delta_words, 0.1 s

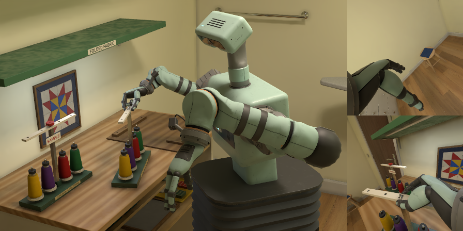R -194 681 1948, -11 57 -82, -99 0 14, 8, tips 14 25 104, 13 54 105, 5 37 56. L -3 554 1005, 0 100 0, 46 0 89, 81, tips 13 10 103, 18 -89 104, 3 -90 105. Base. Camera 948, -1 34 94, 100 3 0

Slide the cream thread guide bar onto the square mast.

R right 0 close 3t500501500i500499500m500500499 L right 0 B500500500
